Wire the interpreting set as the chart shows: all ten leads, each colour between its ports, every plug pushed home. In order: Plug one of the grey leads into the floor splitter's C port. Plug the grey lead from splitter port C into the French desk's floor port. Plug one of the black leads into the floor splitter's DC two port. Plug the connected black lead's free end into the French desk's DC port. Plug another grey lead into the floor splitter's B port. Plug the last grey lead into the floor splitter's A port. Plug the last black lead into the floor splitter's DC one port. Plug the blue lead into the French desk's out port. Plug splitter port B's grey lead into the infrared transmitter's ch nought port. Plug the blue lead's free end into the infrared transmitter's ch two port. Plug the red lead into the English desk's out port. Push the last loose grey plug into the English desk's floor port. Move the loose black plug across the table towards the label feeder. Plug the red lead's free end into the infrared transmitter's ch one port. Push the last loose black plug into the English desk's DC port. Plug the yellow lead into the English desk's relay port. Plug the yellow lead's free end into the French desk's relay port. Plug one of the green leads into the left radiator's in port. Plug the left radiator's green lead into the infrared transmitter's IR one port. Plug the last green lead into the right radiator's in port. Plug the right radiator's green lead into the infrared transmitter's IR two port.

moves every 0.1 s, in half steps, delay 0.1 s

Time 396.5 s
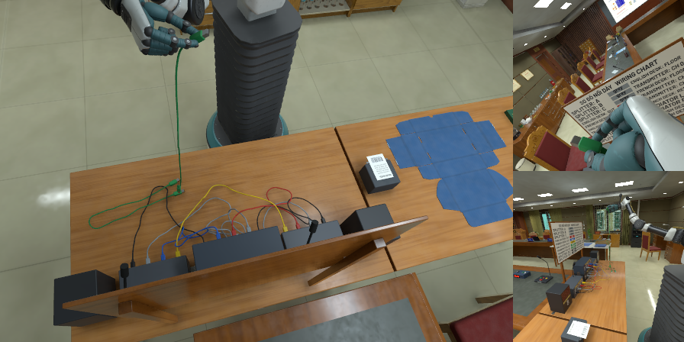C563 R480614374596529498498500400003t516534624i516559626m507545563r489543555l477542551e465654452

R535500538500494500500
R561504558500490500500
R575506571500488500500t502518493i504481492r500500501l501500500
R588512582498486501500t502521491i504478490
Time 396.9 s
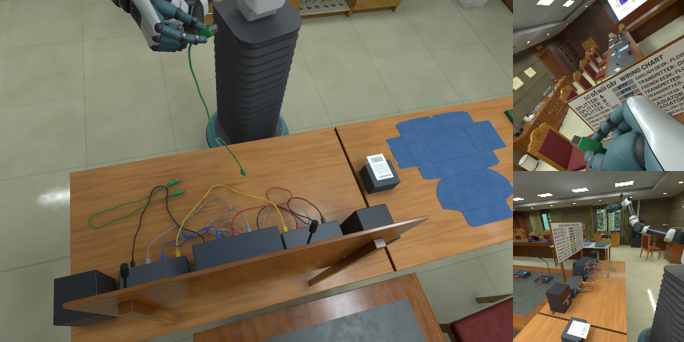C563 R487615380596529502502500400003t516534624i516559626m507545563r489543555l477542551e464667450

R590518585498484501500t503524489i505475488
R591532583t503528488i503472486
R584550575501492502500t505531486i503470484
R577570565500496504500t506533485
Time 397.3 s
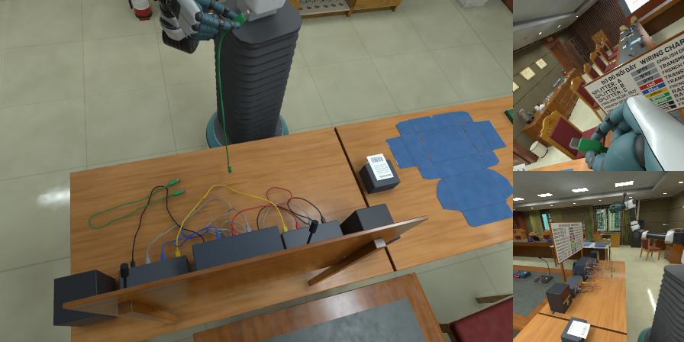C563 R504620395595530508509500400003t515534624i516558625m507545563r490543556l478542551e459682451

R569584556501500506500
R561596544501504506500
R555606538501506506500
R550610534499508507500
